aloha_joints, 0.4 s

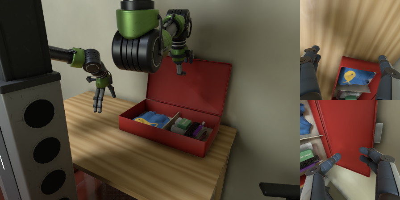R joints -15 -4 111 -1 -97 8, 540 -114 304, 75 9 -65, 65 8 76, 45, tips 0 -31 145, 12 31 146, -12 31 146. L joints -23 -29 103 -40 -45 -116, 318 180 122, 7 1 -100, 94 32 7, 126, tips 0 80 143, 12 -79 143, -12 -80 143. Torso joints 838. Base. Camera -294 -544 527, 74 56 -39, 61 -79 2
[-0.401, -0.508, 1.789, -0.701, -0.781, -2.027, 1.00, 0.000, 0.080, 0.143, 0.012, -0.079, 0.143, -0.012, -0.080, 0.143, -0.268, -0.075, 1.933, -0.024, -1.695, 0.147, 0.35, 0.000, -0.031, 0.145, 0.012, 0.031, 0.146, -0.012, 0.031, 0.146, 0.838, 0.000, 0.000, 0.000]

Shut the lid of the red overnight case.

[-0.400, -0.508, 1.789, -0.701, -0.781, -2.027, 1.00, 0.000, 0.081, 0.142, 0.012, -0.080, 0.144, -0.012, -0.080, 0.143, -0.311, 0.001, 1.919, -0.038, -1.694, 0.187, 0.25, 0.000, -0.028, 0.145, 0.012, 0.027, 0.147, -0.012, 0.029, 0.146, 0.838, 0.000, 0.000, 0.000]
